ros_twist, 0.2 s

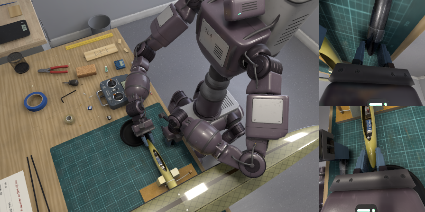R 556 183 47, 0 85 -53, 100 0 0, 21. L 450 216 22, 18 12 -98, -98 2 -18, 34. Camera 742 606 1124, -26 -46 -85, -89 46 2

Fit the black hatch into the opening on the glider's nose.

right_twist: {linear: {x: 0.000, y: 0.000, z: 0.000}, angular: {x: 0.00, y: 0.00, z: 0.00}}
right_gripper: {position: 0.016}
left_twist: {linear: {x: 0.000, y: 0.000, z: 0.000}, angular: {x: 0.00, y: 0.00, z: 0.00}}
left_gripper: {position: 0.021}
